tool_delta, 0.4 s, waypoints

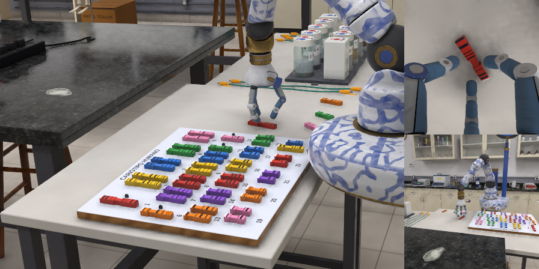R 134 622 1772, 1 100 1, -99 1 10, 41, tips 0 -28 146, 25 14 146, -25 14 147. Base. Camera 1506, -2 35 93, 100 5 0

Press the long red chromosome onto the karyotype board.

R499500517500500500492t500505500i496498500m505497500 B500500500
